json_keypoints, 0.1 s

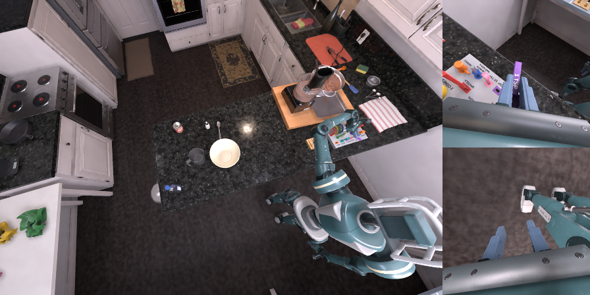R 3 -334 478, -8 26 -96, -21 94 27, 40. L 562 370 1092, 28 -70 -65, -94 -34 -5, 13. Base. Camera -532 385 2173, 11 31 -94, 90 -43 -4
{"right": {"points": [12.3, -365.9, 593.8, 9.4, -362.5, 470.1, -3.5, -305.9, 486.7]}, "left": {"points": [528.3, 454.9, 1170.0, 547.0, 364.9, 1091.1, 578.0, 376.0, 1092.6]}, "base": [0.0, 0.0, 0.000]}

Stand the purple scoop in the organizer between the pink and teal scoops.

{"right": {"points": [11.7, -366.1, 593.6, 9.1, -362.7, 469.9, -3.8, -306.1, 486.5]}, "left": {"points": [535.7, 429.0, 1194.3, 556.7, 364.4, 1094.4, 583.2, 372.2, 1098.8]}, "base": [-0.1, 0.0, 0.000]}
